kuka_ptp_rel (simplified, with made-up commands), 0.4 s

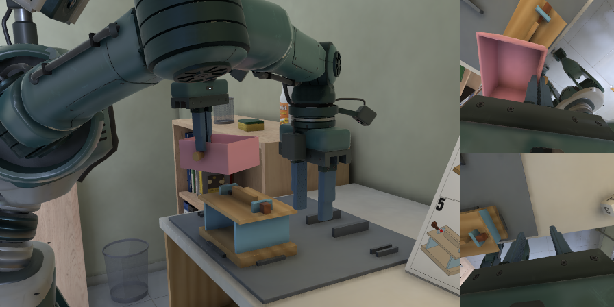R joints 122 57 -120 109 -75 82 36, 427 -277 144, -1 1 -100, 18 -98 -1, 50. L joints 115 11 -92 107 -66 86 38, 325 -31 212, 1 0 -100, -84 -55 -1, 3. Torso joints 426. Base. Camera 122 -857 347, 29 94 -18, 95 -30 -4

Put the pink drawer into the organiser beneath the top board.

R: PTP_REL {A1 -0.09, A2 0.00, A3 -0.04, A4 0.04, A5 -0.09, A6 -0.11, A7 0.03}
L: PTP_REL {A1 0.52, A2 -7.83, A3 3.32, A4 3.68, A5 0.32, A6 -2.12, A7 -4.43}
L: GRIP(0.0)
SET_torso({t1 0.9})
